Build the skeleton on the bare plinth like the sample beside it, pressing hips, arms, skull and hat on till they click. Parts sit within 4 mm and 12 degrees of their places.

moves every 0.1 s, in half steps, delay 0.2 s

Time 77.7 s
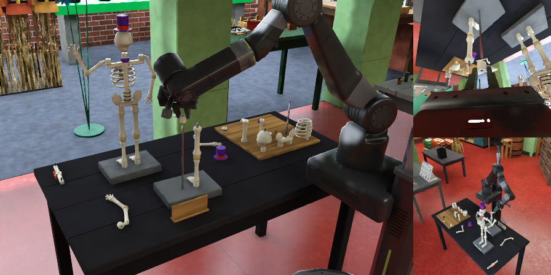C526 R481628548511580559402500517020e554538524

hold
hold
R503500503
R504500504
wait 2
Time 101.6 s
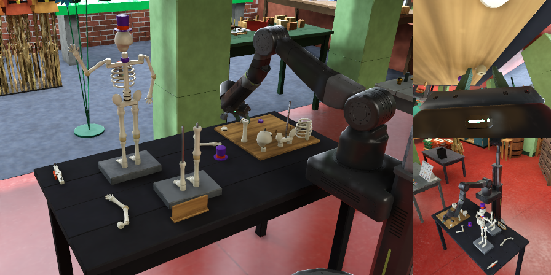C526 R543698703536580549419500559044e556583623

hold
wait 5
R499474493499500501500
R493450482499498501500
R479444453496496501500
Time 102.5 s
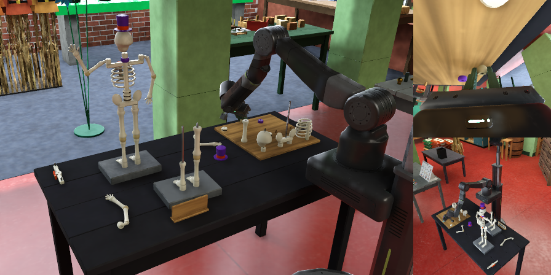C526 R543698702536580548419500559022e556583623

R470456426492494500500
R462460409490492498500
R460462405489492497500
R459460406490494498500
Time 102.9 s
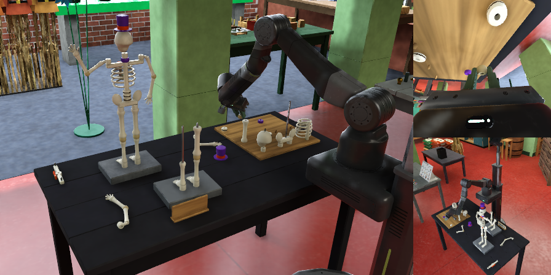C526 R538687691533582547417502556022e555572616

R459460406492496500500
R457460408
R457460408499500501500
R454460410501502504500
